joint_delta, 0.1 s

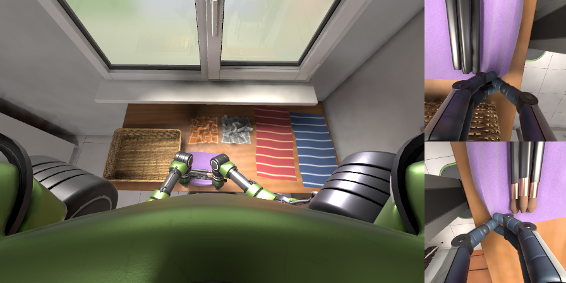R joints -43 -12 82 29 -98 45, 203 -32 37, 0 0 -100, 100 -8 0, 0, tips 0 -6 146, 12 4 147, -12 4 147. L joints -21 -18 87 11 -107 16, 217 147 38, 0 0 -100, -100 8 1, 0, tips 0 3 145, 12 -6 147, -12 -1 145. Torso joints 798. Base. Head 0 69. Camera 87 0 1027, 36 0 -93, 0 -100 0

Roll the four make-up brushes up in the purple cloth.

R520508507494479492500t500524486i500481490m500482491 L511512505493480493500t500478487i500519490m500514492 B500500500
